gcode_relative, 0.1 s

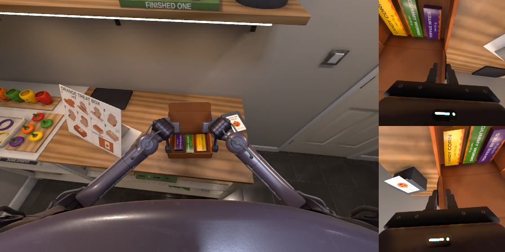R 528 -112 168, 59 0 -81, -1 100 0, 21. L 526 98 169, 59 2 -81, -3 100 0, 20. Base. Head 0 56. Camera 125 0 771, 56 0 -83, 0 -100 0

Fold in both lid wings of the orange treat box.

T1 G91 G1 X-0.2 Y-0.1 Z0.6 A0.1 B0.0 C-1.1 S8.3
T2 G91 G1 X0.3 Y-0.1 Z-0.4 A0.0 B0.0 C1.0 S7.8
